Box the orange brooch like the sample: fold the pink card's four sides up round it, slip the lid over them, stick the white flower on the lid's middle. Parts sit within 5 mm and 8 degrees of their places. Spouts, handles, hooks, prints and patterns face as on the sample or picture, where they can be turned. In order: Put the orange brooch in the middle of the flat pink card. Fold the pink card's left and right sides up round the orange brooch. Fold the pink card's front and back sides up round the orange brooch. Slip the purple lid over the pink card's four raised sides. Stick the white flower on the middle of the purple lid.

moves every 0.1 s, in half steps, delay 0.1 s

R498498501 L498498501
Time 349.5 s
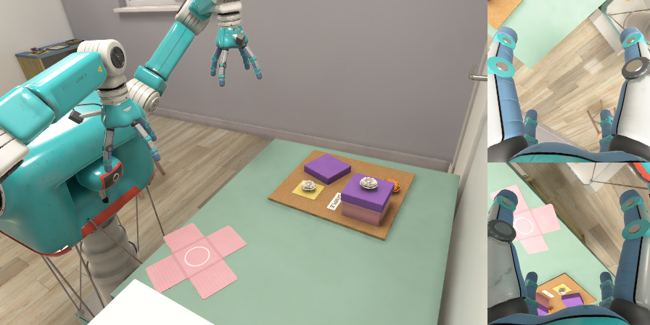C532 R426590415500600500545500589126t500427623i572500623m500572623r428500623e404549347 L487569478500600499455499411126t500573623i573500623m500427623r427500623e454537538

B503500495
B510500482
B519499463
L502498495 B527498447
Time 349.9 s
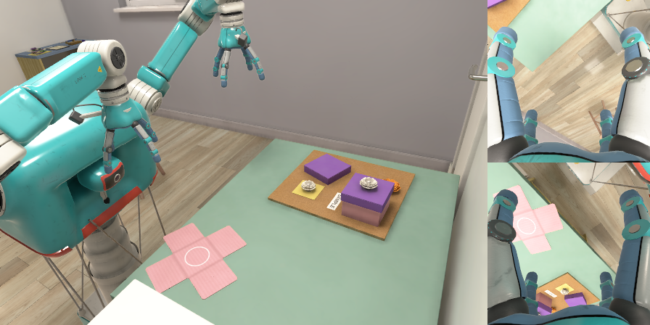C532 R428590412500600500547501588126t500427623i572500623m500572623r428500623e404549345 L490568473500600499452499412126t500573623i573500623m500427623r427500623e458537536

R502498495 B532497439
B535496439
B534494447
B529493461
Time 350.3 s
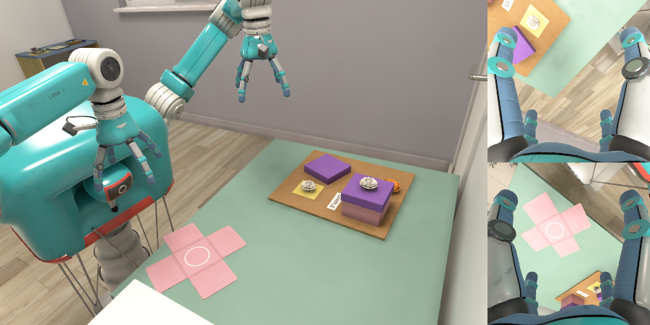C532 R432590393499600500565500576126t500427623i572500623m500572623r428500623e396549333 L506568440500600499435499424126t500573623i573500623m500427623r427500623e485537510

B522491481
L497496505 B513489500
R496496508 L495496509
R496496508 L495494509
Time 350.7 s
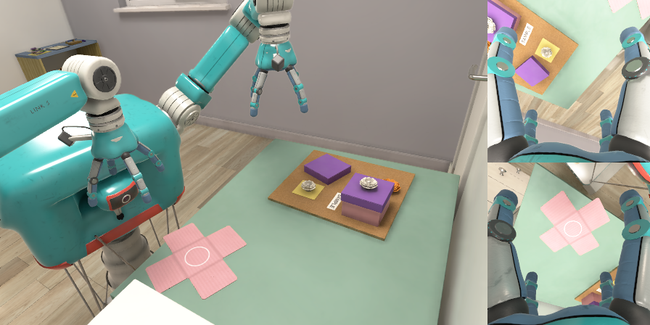C532 R435590384499600500570500571126t500427623i572500623m500572623r428500623e393549326 L512569426499600500430499429126t500573623i573500623m500427623r427500623e500537493

L498496504
hold
hold
hold
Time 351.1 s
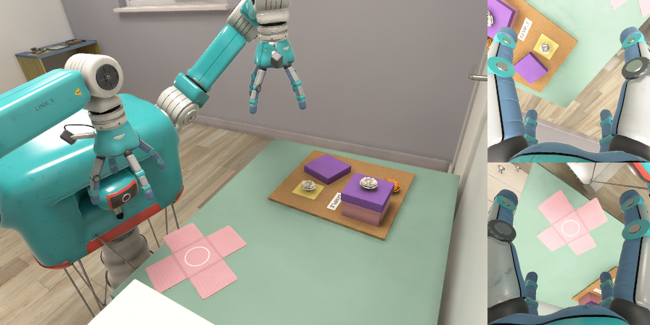C532 R435591385499600500570500572126t500427623i572500623m500572623r428500623e393549327 L512569427499600499430499429126t500573623i573500623m500427623r427500623e499537494

hold
hold
R504508502500496500500 L517512505500494500500t500497500i496500500m500504500r504500500 B500500500
R510518503500492500500 L536528507500486500500t500488500i488500500m500512500r512500500
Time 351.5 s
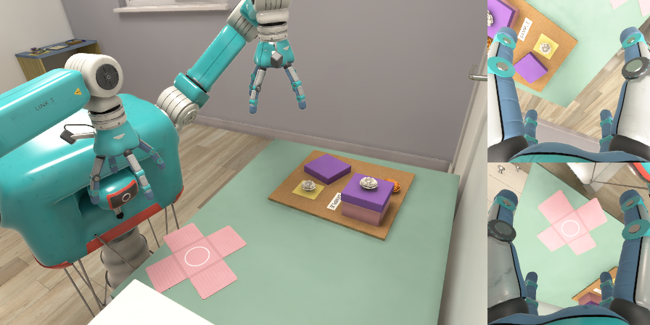C532 R435591385499600500570500572126t500427623i572500623m500572623r428500623e393549327 L512569427500600499430499428126t500573623i573500623m500427623r427500623e499537494

R512522503500492500500 L551542511500478500500t500488500i488500500m500512500r512500500
R516526500500490500500 L563552509500474500500t500490500i489500500m500511500r511500500
R517534502500488500500 L571560510500472500500t500493500i489500500m500511500r511500500
R518540504499486498500 L574562513499470498500t500494500i489500500m500511500r511500500
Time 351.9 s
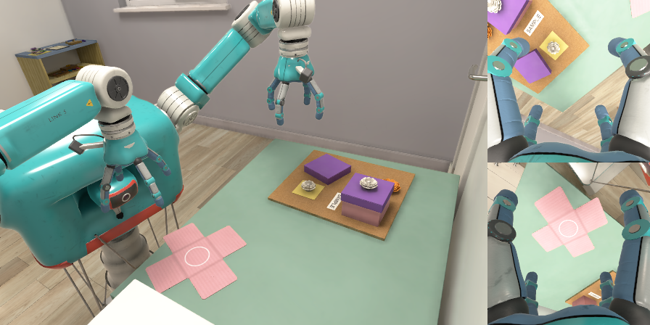C532 R438597385499600500564500577126t500427623i572500623m500572623r428500623e395552327 L524579429499600500443499418105t500560623i559500623m500441623r441500623e502541495

R522544503499484498500 L574562513500470497500t500495500i489500500m500511500r511500500
R524546502500482500500 L575564512502470499500t500495500i490500500m500510500r510500500
R524546502500482500500 L575564512500470500500t500493500i496500500m500504500r504500500
R522546503500482500500 L575562512499470498500t500492500i496500500m500504500r504500500
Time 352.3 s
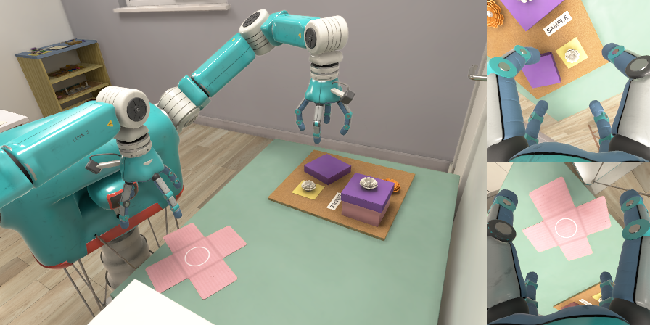C532 R444608385500600500553500585126t500427623i572500623m500572623r428500623e401561327 L543596431499600500467499406084t500552624i546500624m500454624r454500624e508548493

R524546504500482500500 L575562512500470497500t500498500i499500500m500501500r501500500
R525546503500482500500e517526505 L574562510500470500500t500497499i488500498m500512498r512500498e527536476
R524548502500482500500 L574562510500470500500t500500499i498500500m500502500r502500500
R524546502499482498500 L577558514499470498500t500496500
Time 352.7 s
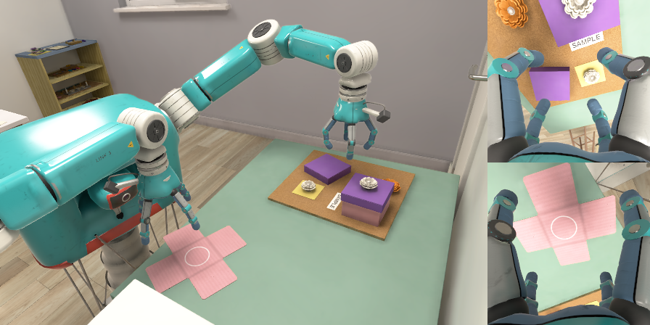C532 R449619386499600500540500592126t500427623i572500623m500572623r428500623e406567328 L560610433499600500490500401073t500547623i540500623m500460623r460500623e513555488

R522546503499484498500 L578542512500468497500
R522546503500484500500 L581526513500466497500
R522544503500484500500 L581520513500466497500
R521540501502484499500 L574526510500470500500
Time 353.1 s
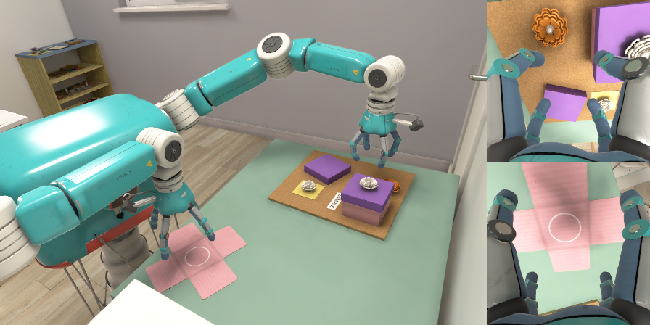C532 R454628386499600500530500595126t500427623i572500623m500572623r428500623e409572329 L576617436500600500512500401074t500544623i543500623m500457623r457500623e517560480

R515532503502486499500 L546552507500482500500
R511524501499490498500 L518576504
R510518503499492498500 L502566503
R510516503500494500500 L500546503
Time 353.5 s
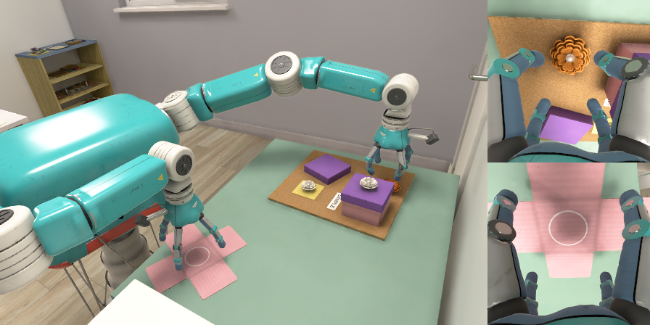C532 R458636387500600500520500598126t500427623i572500623m500572623r428500623e411578330 L584632437499600500523500403074t500544623i543500623m500457623r457500623e521572470

R506510501500496500500 L498522501
hold
hold
hold
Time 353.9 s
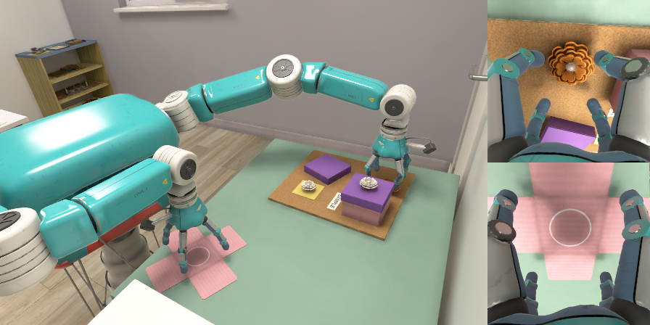C532 R459638387500600500518500598126t500427623i572500623m500572623r428500623e412580331 L584635437500600500523500403074t500544623i543500623m500457623r457500623e521573471

R498498501
hold
R497496502
L498494501
hold
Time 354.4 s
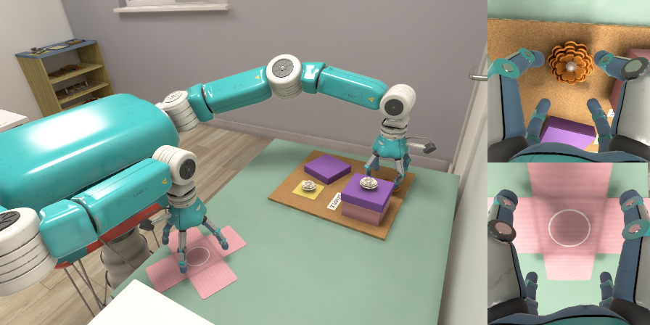C532 R459638387500600500518500598126t500427623i572500623m500572623r428500623e412580331 L584635437500600500523500403074t500544623i543500623m500457623r457500623e521573471

R498496501
hold
hold
R498510501
R496524501
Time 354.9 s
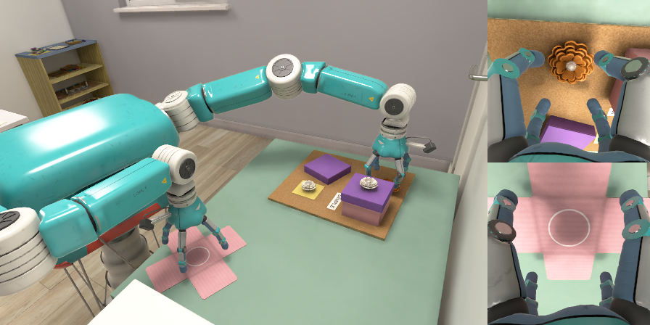C532 R458638387500600500518500598126t500427623i572500623m500572623r428500623e412580331 L584634437500600500523500403074t500544623i543500623m500457623r457500623e521573471

R496532501
R497530502
R497524502
R498516501
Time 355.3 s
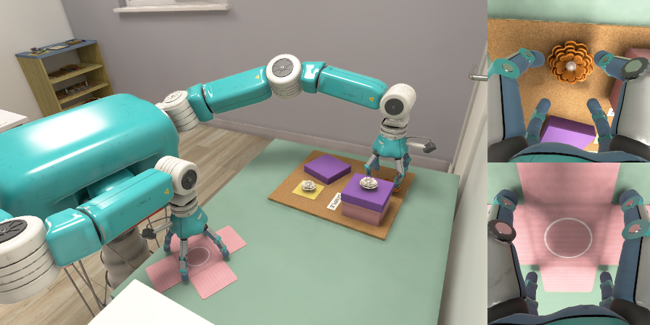C532 R458645387500600500518500598126t500427623i572500623m500572623r428500623e412584331 L584634437500600500523500403074t500544623i543500623m500457623r457500623e521573471

R500506500
Re501496502
R498498501
L498496501
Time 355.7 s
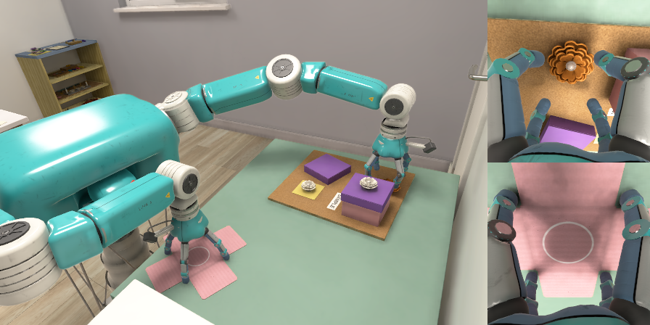C532 R458646387500600500518500598126t500427623i573500623m500573623r428500623e412584331 L584635437500600500523500403074t500544623i543500623m500457623r457500623e521573471

R500498500
R508498497500494500500
R516498495500486500500
R528498491500478500500
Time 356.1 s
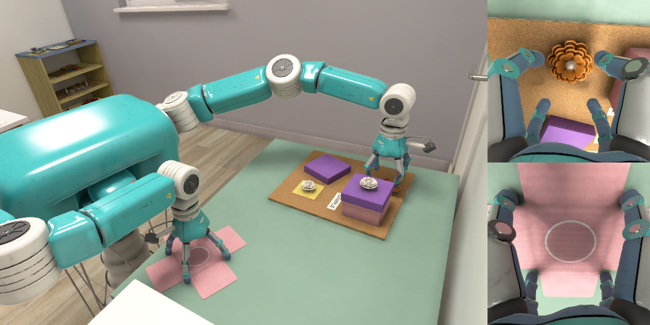C532 R459646386500600500515500599126t500427623i573500623m500573623r428500623e412584331 L584634437500600500523500403074t500544623i543500623m500457623r457500623e521573471

R539498488500472500500
R542498485500470500500
R542498485499468498500
R543498484499466498500
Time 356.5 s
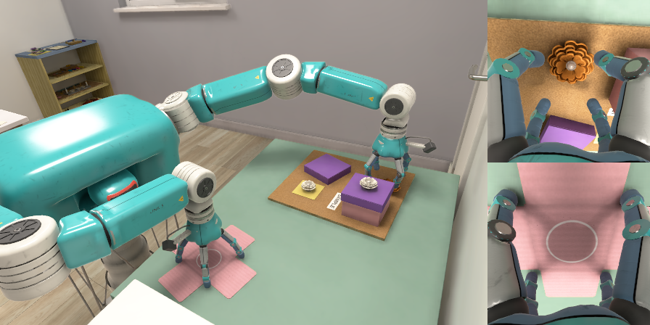C532 R469646383500600500491500600126t500427623i573500623m500573623r428500623e415586334 L584634437500600500523500403074t500544623i543500623m500457623r457500623e521573471

R545498485500468500500
R543498487500470500500
R537498486500470500500
R530498489499476498500
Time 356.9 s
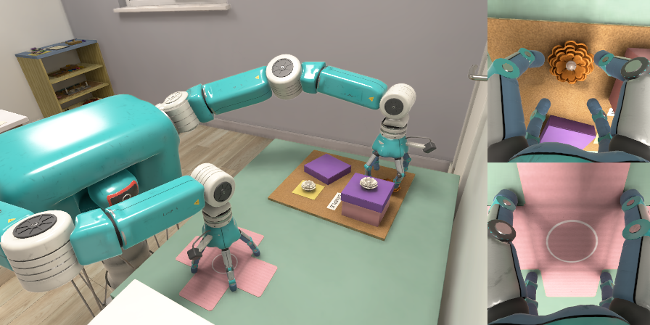C532 R478646380499600500468499595126t500427623i573500623m500573623r428500623e418588339 L584634437500600500523500403074t500544623i543500623m500457623r457500623e521573471

R519498492499484498500
R509498498
hold
hold
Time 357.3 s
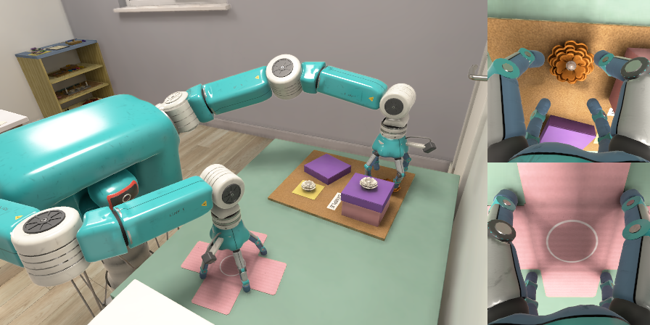C532 R481646379500600500461500592126t500427623i573500623m500573623r428500623e419588341 L584634437500600500523500403074t500544623i543500623m500457623r457500623e521573471

R500476500e498482501 L500498500500490500500
R499454498500502500500r499500500e498472501 L500498500500482500500
R492442486503510500500e488470484 L500498500499476498500
R485444471507522499500e478476466 L500500500499472498500
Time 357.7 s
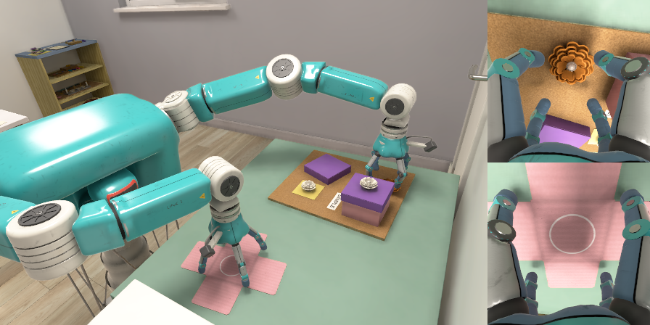C532 R481639377500600501464499593126t500427623i573500623m500573623r427500623e418583340 L584635437500600500534500406074t500544623i543500623m500457623r457500623e521573471

R481462459510528500500r501500500e473486455 L502500499500468500500
R478482456513532500500 L500498497500466500500
R477492454513534500500 L502500499500466500500
R477496454511534501500 L502500499499466498500
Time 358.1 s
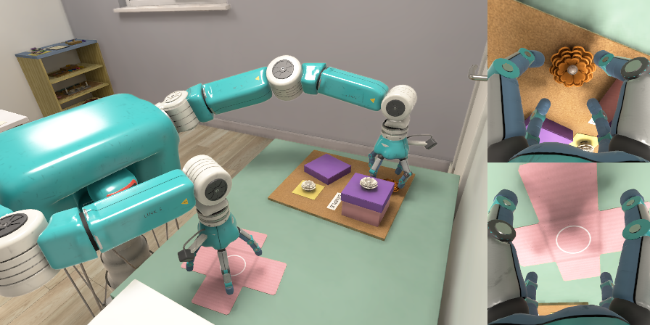C532 R477634369501600508483492598126t500427623i573500623m500573623r428500623e413582332 L585635436500600500554500416074t500544623i543500623m500457623r457500623e521573470

R477498454511532501500 L500500500500464500500
R477496454512532499500 L500498500500464500500
R477496452512534499500 L502500499500466500500
R477498454511534501500 L502500499499466498500
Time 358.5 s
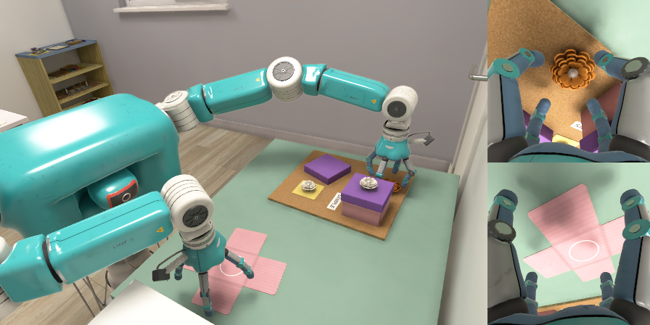C532 R472634358505598517511482598126t500427623i573500623m500573623r428500623e403584319 L585636436500600500576500435074t500544623i543500623m500457623r457500623e521574468

R478498456511532501500e459504464 L502500499500466500500
R475500451510530503500e461502467 L500498500500466500500
R468496446511528494500 L493494495500468497500
R490496497502500499500 L490488497502500499500
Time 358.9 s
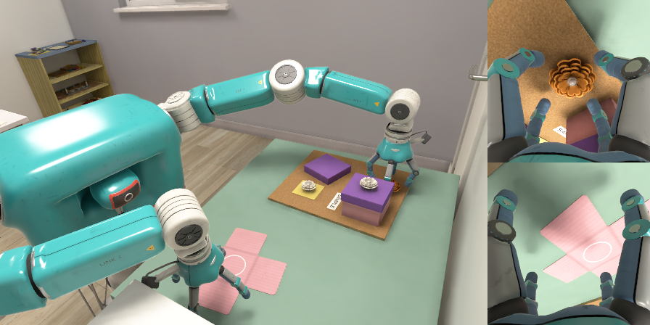C532 R471635354501598518528482594126t500427623i573500623m500573623r428500623e401584318 L587637436499600499589501454074t500544623i543500623m500457623r457500623e521575467

hold
R500492500507500489500
hold
hold
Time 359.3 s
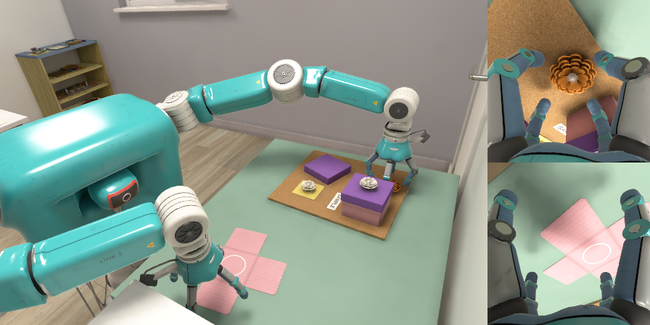C532 R471634354502598518528482594126t500427623i573500623m500573623r428500623e402583319 L586637436499600500587501451074t500544623i543500623m500457623r457500623e521575467

hold
R497500500
R498498501
R501498502
R502498503
R504498515
R510498535
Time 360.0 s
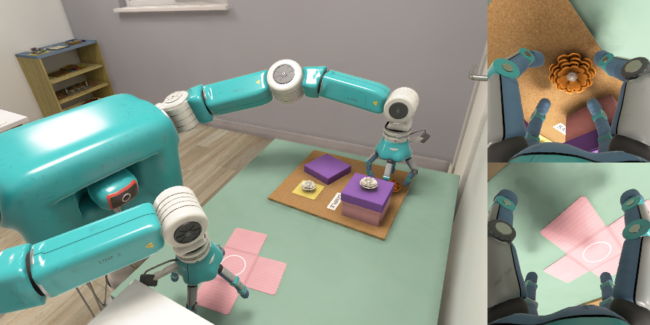C532 R471634355503598519528481594126t500427623i573500623m500573623r428500623e402584319 L586636436499600500587501451074t500544623i543500623m500457623r457500623e521575467

R515498549499488498500
R517500548493476498500
R515502542492470496500
R513504536490466497500
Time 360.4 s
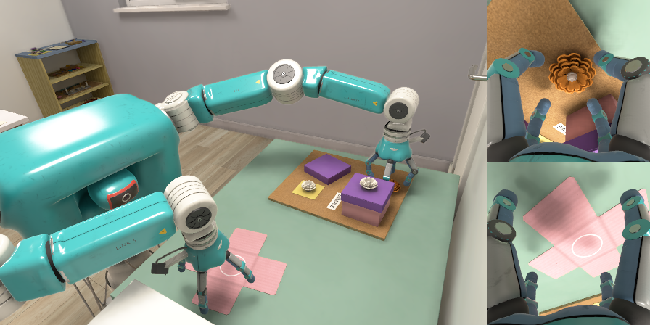C532 R475634364502599517517483597126t500427623i573500623m500573623r428500623e408584325 L586636436499600500587501451074t500544623i543500623m500457623r457500623e521575467

R512504534490466497500
R510502533489466496500
R509502531489466496500e521492530
R510502533490466497500e519492531
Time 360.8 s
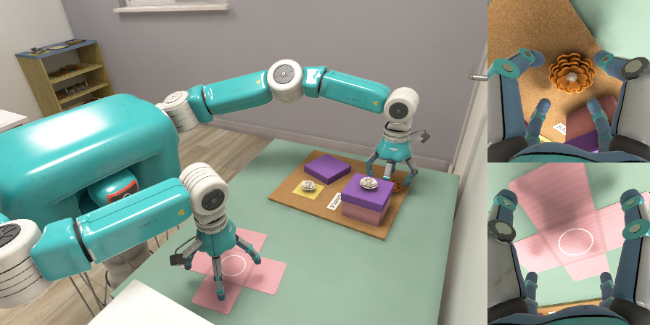C532 R477635371501600510491490599126t500427623i573500623m500573623r428500623e413583332 L586636436499600500587501451074t500544623i543500623m500457623r457500623e521575467

R510502533492468496500e522496531
R511504530492470496500e517498528
R507502525493474498500
R505500519494480499500
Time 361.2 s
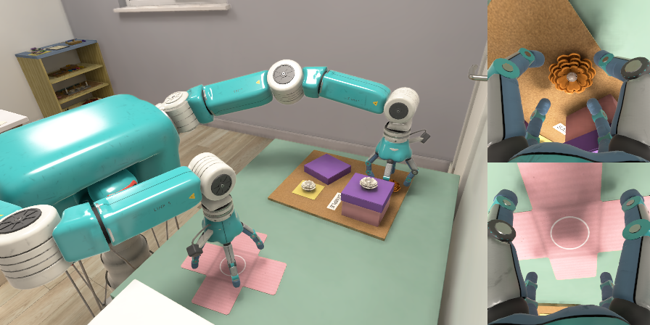C532 R479637376501600505470496595126t500427623i573500623m500573623r428500623e416582337 L586636436499600500587501451074t500544623i543500623m500457623r457500623e521575467

R503500510496488498500
R501498504
hold
R498496501500500500500
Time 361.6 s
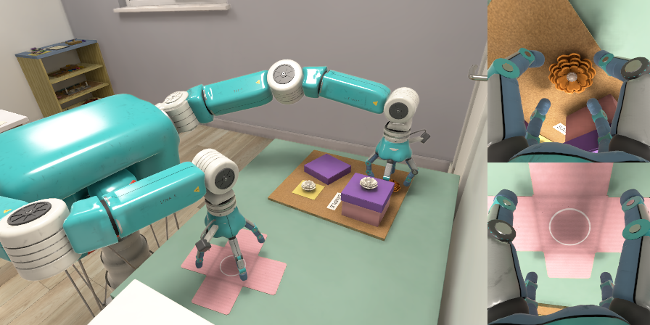C532 R480637379502600502460499592126t500427623i573500623m500573623r428500623e417582339 L586636436499600500587501451074t500544623i543500623m500457623r457500623e521575467

hold
R498506501
R498520501498500501500
R498530501
R498532501498500501500
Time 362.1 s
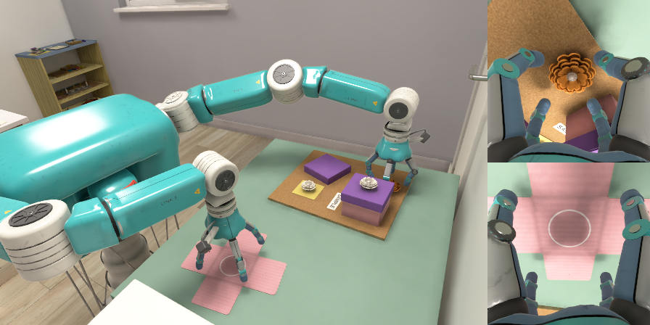C532 R480640379501600501460500592126t500427623i573500623m500573623r428500623e418585339 L586636436499600500587501451074t500544623i543500623m500457623r457500623e521575467

R498528501
R498520501
R498512501
hold
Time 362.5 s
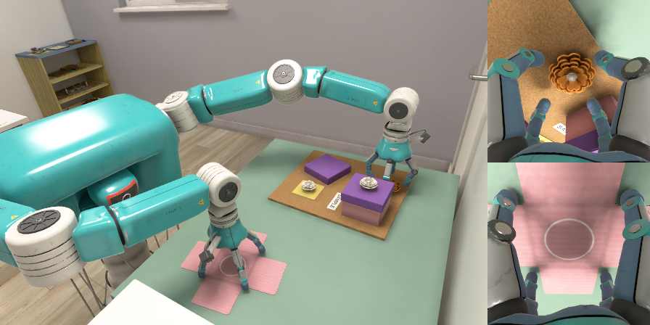C532 R480646379501600501460500592126t500427623i573500623m500573623r428500623e418588340 L586636436499600500587501451074t500544623i543500623m500457623r457500623e521575467

hold
R498498504500502500500
R502498519500506500500
R508498537500508500500
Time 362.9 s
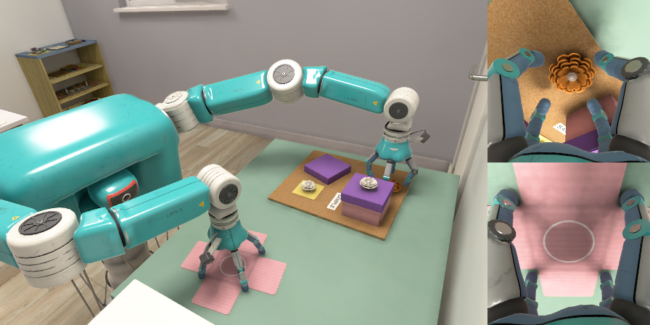C532 R480646379501600501461500592126t500427623i573500623m500573623r428500623e418588340 L586636436499600500587501451074t500544623i543500623m500457623r457500623e521575467

R509498544500510500500
R507498538500510500500i499500500
R504498522
Ri498500501
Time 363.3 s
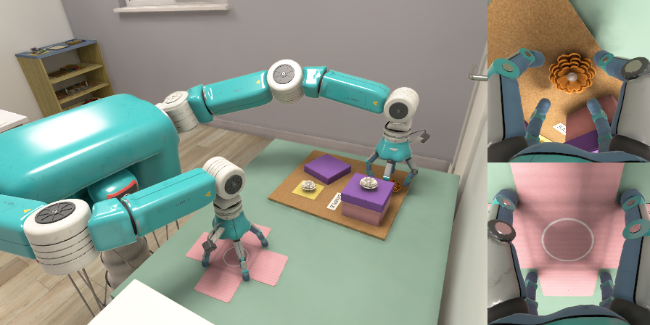C532 R482646387500600500467500595126t500427623i573500623m500573623r428500623e421588347 L586636436499600500587501451074t500544623i543500623m500457623r457500623e521575467

hold
R498496501
R498494501
R498476501 L500502497499496498500
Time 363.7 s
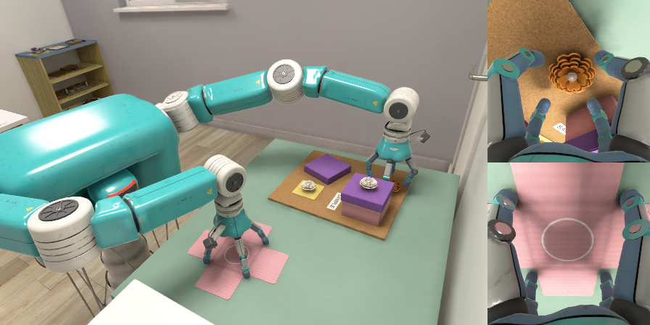C532 R482646388500600501467500595126t500427623i573500623m500573623r428500623e421588347 L586636436499600500587501451074t500544623i543500623m500457623r457500623e521575467

R496456498502502499500e495470494 L502510493499492498500
R492444486504512499500i501500500e486466478 L500518497
R486446473507520499500 L500522500
R490466480 L498514501
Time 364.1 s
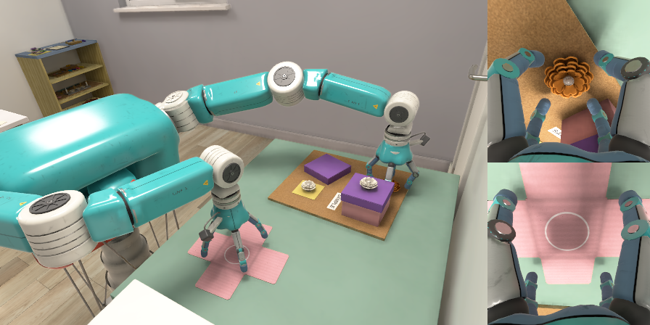C532 R481639386501600502471498596126t500427623i572500624m500573623r428500623e420583345 L586639435500600500589500454074t500544623i543500623m500457623r457500623e522576466

R495486494
R498496501500502500500
hold
R498498501500500500500
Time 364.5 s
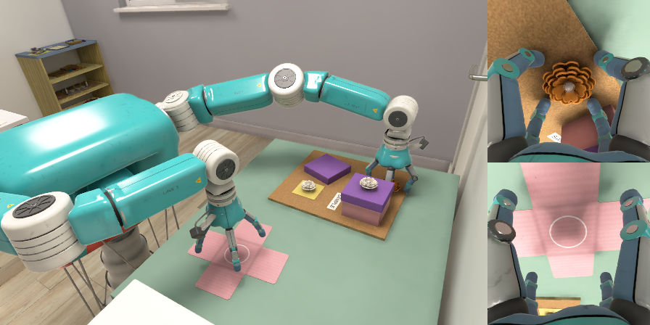C532 R480635384501600504477496597126t500427623i573500624m500573623r428500623e418581342 L586641435500600500589500454074t500544623i543500623m500457623r457500623e522577466

hold
L500496500
L501494502
hold
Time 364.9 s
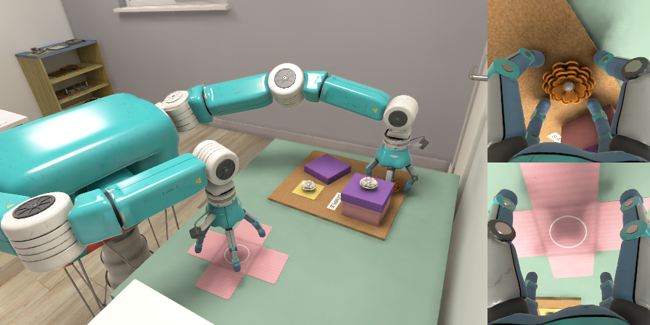C532 R480635384501600504477496597126t500427623i573500624m500573623r428500623e418581342 L586641435500600500589500454074t500544623i543500623m500457623r457500623e522577466

hold
L498496501
hold
Lt500496500i496500500m500504500r504500500
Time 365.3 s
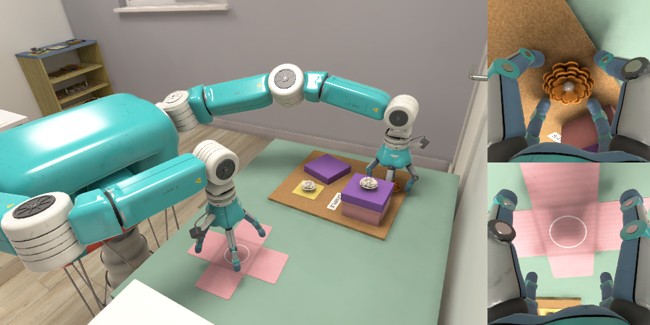C532 R480635384501600504477496597126t500427623i573500624m500573623r428500623e418581342 L586641435500600500589500454074t500544623i543500623m500457623r457500623e522577466

Lt500488500i488500500m500512500r512500500
Lt500488500
Lt500497499i495500499m500505499r505500499
Lt500498499i496500499m500505499r504500499
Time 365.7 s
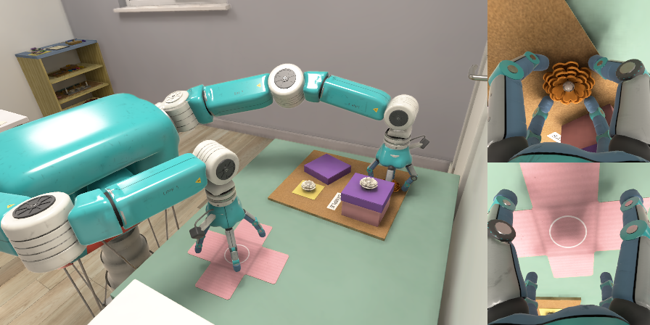C532 R480635384501600504477496597126t500427623i573500624m500573623r428500623e418581342 L586641435500600500589500454057t500535624i535500624m500465624r465500624e522577466

hold
L498496501m500503499
L498488501
L498478501
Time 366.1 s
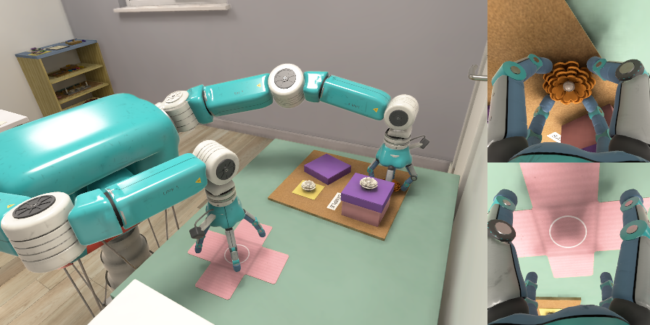C532 R480635384501600504477496597126t500427623i573500624m500573623r428500623e418581342 L586641435500600500589500454056t500535623i533500623m500466623r466500623e522577466

L500468500
L500462500
L498462501
L498468501
